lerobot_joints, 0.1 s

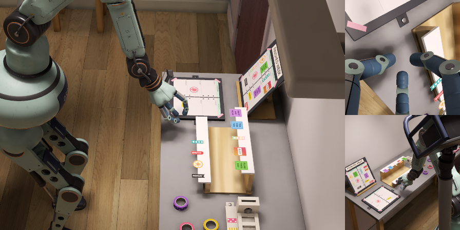R joints 20 30 126 -30 -19 65, 485 -150 75, 55 -6 -83, 49 -78 39, 23, tips 0 -20 146, 17 10 147, -17 9 147. Torso joints 283. Base. Camera 421 -1556 1467, 2 71 -70, 100 0 4
{"j1.pos": 19.8, "j2.pos": 30.4, "j3.pos": 125.8, "j4.pos": -29.7, "j5.pos": -18.9, "j6.pos": 64.7, "grip.pos": 16, "thumb_x.pos": 0.0, "thumb_y.pos": -19.5, "thumb_z.pos": 146.4, "index_x.pos": 17.2, "index_y.pos": 10.2, "index_z.pos": 146.6, "middle_x.pos": -16.7, "middle_y.pos": 9.4, "middle_z.pos": 146.6, "t1.pos": 283.1, "forward.pos": 0.0, "left.pos": 0.0, "turn_left.pos": 0.0}

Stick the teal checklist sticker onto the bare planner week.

{"j1.pos": 26.7, "j2.pos": 33.8, "j3.pos": 126.9, "j4.pos": -34.1, "j5.pos": -32.3, "j6.pos": 65.9, "grip.pos": 16, "thumb_x.pos": 0.0, "thumb_y.pos": -19.5, "thumb_z.pos": 146.4, "index_x.pos": 17.1, "index_y.pos": 10.2, "index_z.pos": 146.6, "middle_x.pos": -17.0, "middle_y.pos": 9.5, "middle_z.pos": 146.7, "t1.pos": 283.1, "forward.pos": 0.0, "left.pos": 0.0, "turn_left.pos": 0.0}
